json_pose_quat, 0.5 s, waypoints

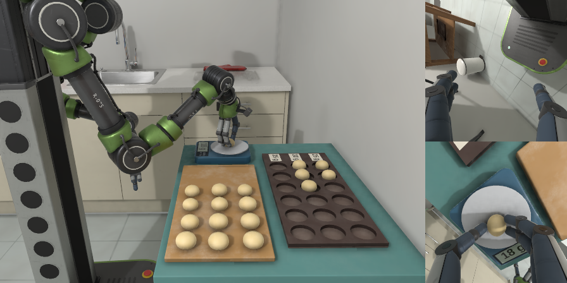R 501 46 908, 0 0 -100, -57 -82 0, 28, tips 0 -23 145, 12 22 147, -12 22 147. L 147 130 713, 16 -63 -76, -19 74 -65, 126, tips 0 75 145, 12 -74 147, -12 -74 147. Base. Camera 383 -1051 1351, 5 93 -38, 100 -6 -2
{"right": {"position": [0.501, 0.046, 0.908], "rotation": [0.001, 0.954, -0.299, 0.001], "gripper": 0.028, "thumb": [0.000, -0.023, 0.145], "index": [0.012, 0.022, 0.147], "middle": [-0.012, 0.022, 0.147]}, "left": {"position": [0.147, 0.130, 0.713], "rotation": [0.043, -0.118, 0.931, -0.343], "gripper": 0.126, "thumb": [0.000, 0.075, 0.145], "index": [0.012, -0.074, 0.147], "middle": [-0.012, -0.074, 0.147]}, "base": [0.000, 0.000, 0.000]}

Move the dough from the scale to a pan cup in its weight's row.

{"right": {"rotation": [0.000, 0.955, -0.296, 0.000], "gripper": 0.040, "thumb": [0.000, -0.029, 0.145], "index": [0.012, 0.028, 0.147], "middle": [-0.012, 0.029, 0.147]}, "left": {"position": [0.147, 0.129, 0.713], "rotation": [0.041, -0.121, 0.932, -0.339]}}
